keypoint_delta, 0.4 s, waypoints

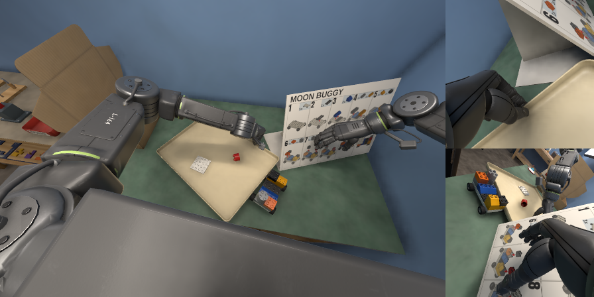R 375 440 269, 0 100 0, -99 0 12, 80, tips 13 -7 104, 18 85 106, 3 85 106, -11 86 102, -23 82 89. L 145 537 353, 5 100 -4, -67 0 -74, 0, tips 12 -33 104, 16 -42 105, 5 -43 104, -8 -34 52, -17 -33 47. Camera 578, 0 86 52, 100 0 0

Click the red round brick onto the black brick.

R500500500504500499495499501t500500500i500501500m500500500r500500500l499503498 L497499502500500501500500501t504474487i500512494m499509495r500500497l500499497
